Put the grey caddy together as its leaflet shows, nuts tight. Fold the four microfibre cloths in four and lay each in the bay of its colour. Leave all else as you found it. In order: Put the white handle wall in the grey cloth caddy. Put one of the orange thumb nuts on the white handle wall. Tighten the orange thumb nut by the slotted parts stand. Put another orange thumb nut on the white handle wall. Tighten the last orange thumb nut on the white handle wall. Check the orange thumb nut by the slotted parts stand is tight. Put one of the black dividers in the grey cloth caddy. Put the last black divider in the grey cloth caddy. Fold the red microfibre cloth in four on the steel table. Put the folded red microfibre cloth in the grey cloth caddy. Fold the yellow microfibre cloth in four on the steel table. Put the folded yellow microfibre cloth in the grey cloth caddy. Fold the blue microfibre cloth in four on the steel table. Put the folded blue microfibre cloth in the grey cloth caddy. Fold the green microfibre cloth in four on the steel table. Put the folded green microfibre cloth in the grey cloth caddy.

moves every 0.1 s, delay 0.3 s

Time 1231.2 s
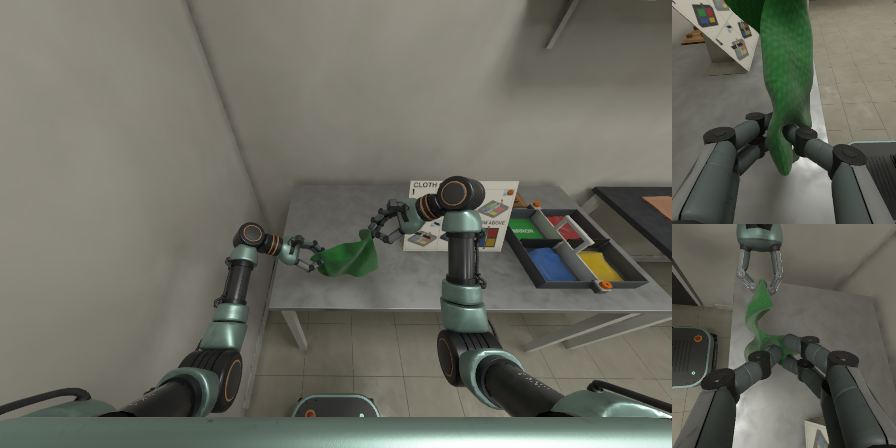C549 R528622346440577524500471596000t500490646i512507648m488504647e565625267 L486655344580560510499517402000t500506643i512493645m488493645e439629258 E500549

R499510474 L492494476501499505500
R499510474499499501500 L492494476502498505500
R499511474499499501500 L491494476502498505500
R500511474 L491495475501498505500
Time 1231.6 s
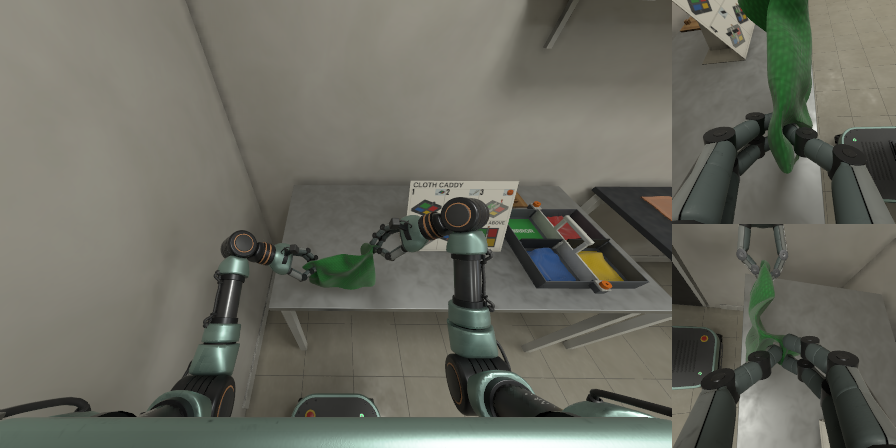C549 R528627336440576523501472596000t500490646i512507648m488504647e567629257 L481653335574566513500520402000t500506643i512493645m488493645e438632248 E500549

R500510474499500500500 L492495475501499505500
R500510474 L492495475501499505500
R500510474499500501500 L492495476501499505500
R500511475499500501500 L491495476501498506500
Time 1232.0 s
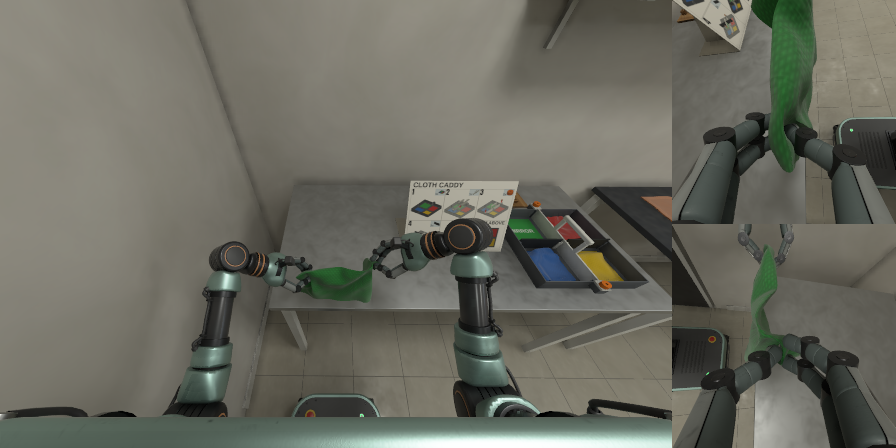C549 R528632326439576522500473596000t500490646i512507648m488504647e569631246 L478651326568571517502522402000t500506643i512493645m488493645e437633238 E500549

R500508481 L494496482
L497497491501500502500
hold
L500500501500500500500
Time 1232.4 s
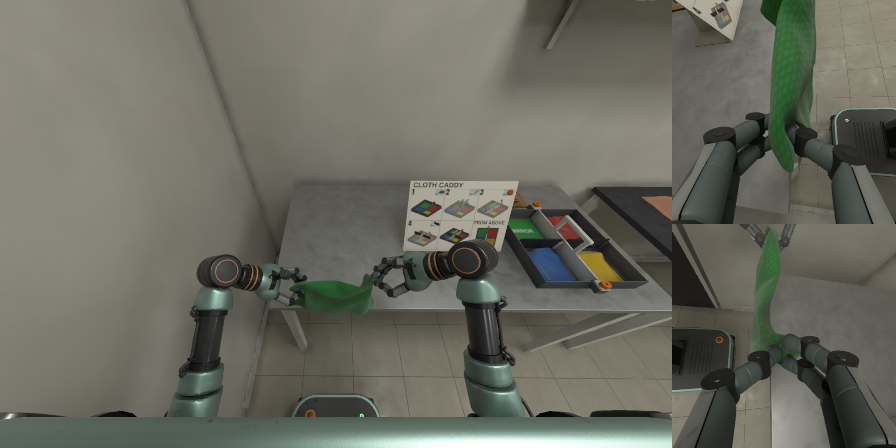C549 R528636316438576521501474597000t500490646i512507648m488504647e571632235 L474649316562576520502524403000t500506643i512493645m488493645e436633230 E500549

hold
hold
hold
R499499497
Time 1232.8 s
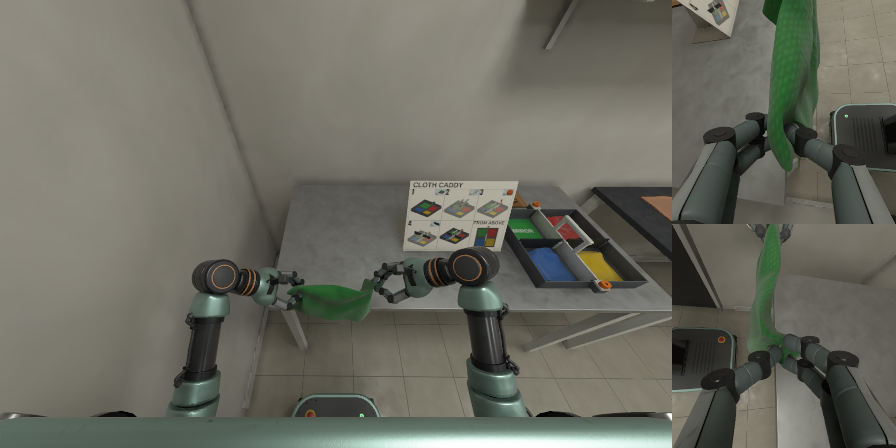C549 R528637315438576521501474597000t500490646i512507648m488504647e571632235 L474649315562576520502524403000t500506643i512493645m488493645e436633229 E500549

R499499498
L500500500
hold
hold
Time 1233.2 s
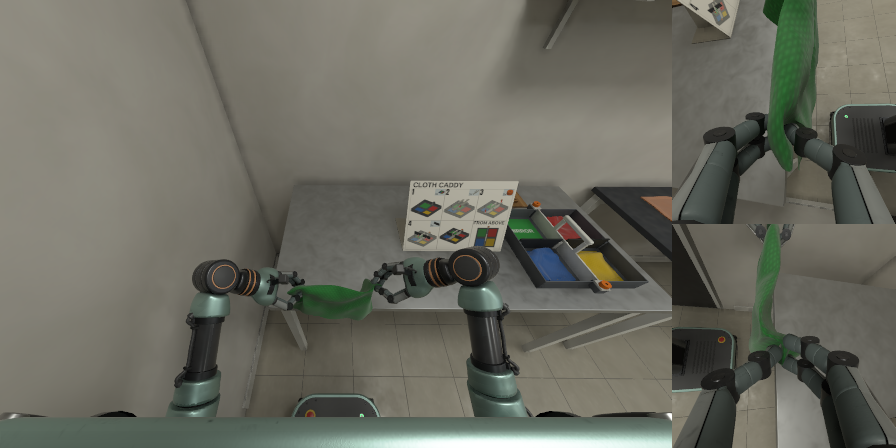C549 R528637315438576521501474597000t500490646i512507648m488504647e571632235 L474649315562576520502524403000t500506643i512493645m488493645e436633229 E500549

hold
R501514498 L500514498501500500500
R501529497 L500528497
R501538496 L499537496502500500500
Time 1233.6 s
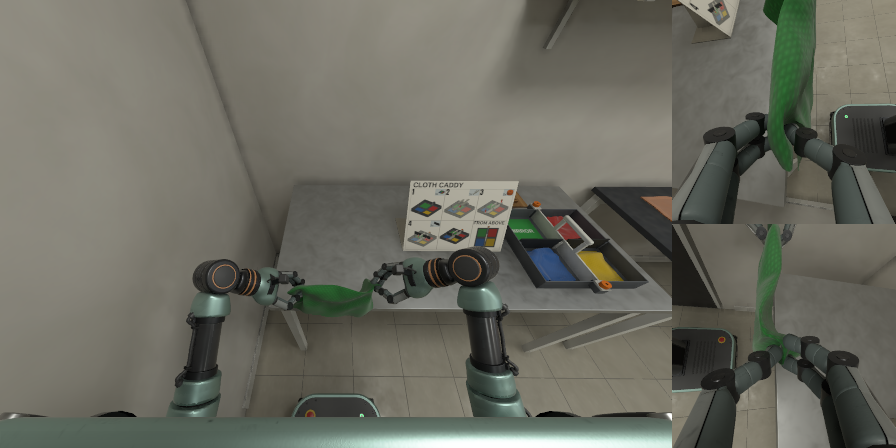C549 R528637315438576521501474597000t500490646i512507648m488504647e571632234 L474649316562576520502524403000t500506643i512493645m488493645e436633229 E500549

R501537496501500500500 L499536496
R501537497 L499537496502500500500
R501538497501500499500 L499536497502500500500
R501538497 L499537496502499500500
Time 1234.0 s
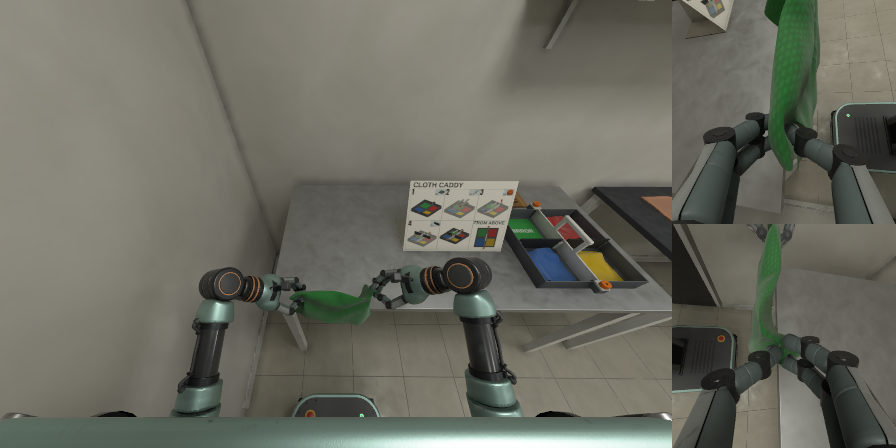C549 R528648314438576521501474597000t500490646i512507648m488504647e570632227 L474661315562576521502526403000t500506643i512493645m488493645e436633224 E500549

R501535498502500500500 L499534498503499500500
R501527506503500500500 L500526504503500500500
R501518516504500499500 L500515512504500501500
R500513523505501499500t500512495i500489495m500490495 L500510517505499501500
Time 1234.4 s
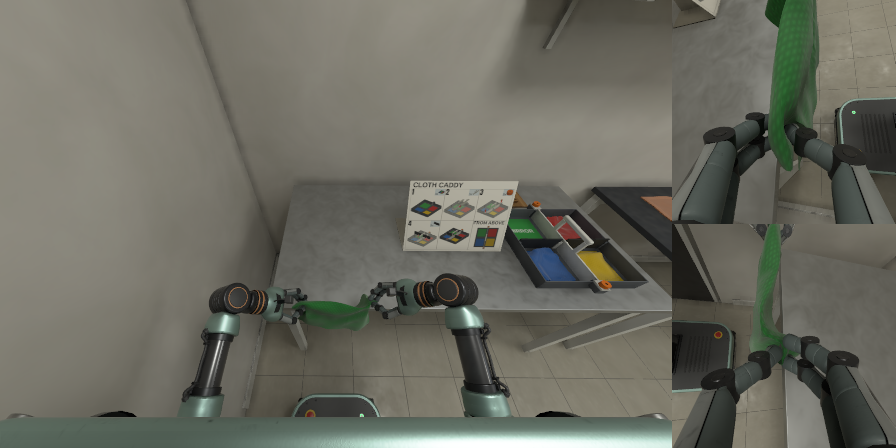C549 R529664314439576521500473596000t500490646i512507648m488503647e568632222 L474676314562575523502528404000t500506643i512493645m488493645e437632221 E500549

R500513525505501499500t500511495i500490495 L500510518506499501500
R500512524505500499500 L500510517505500501500
R500512523505500499500 L501508516505500501500
R500513523507501499500m500491496 L501507516506499501500
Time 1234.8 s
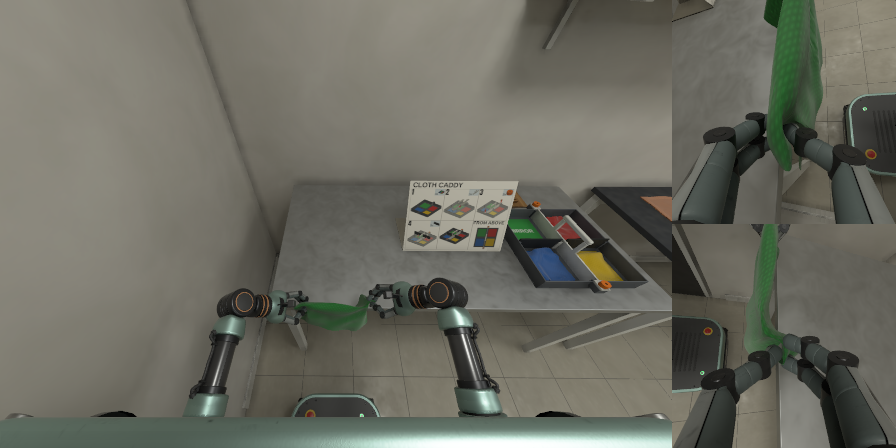C549 R529672321439575526501468595000t500490646i512507648m488503647e566633227 L474683319561574528502534406000t500506643i512493645m488493645e438633224 E500549

R500514524508501499500 L500506516507499500500
R501515525509500500500 L500506516507500500500
R500515525508500500500 L499506516507500500500
R500515525508500500500t500513494i500489495m500489495 L500506517507500500500
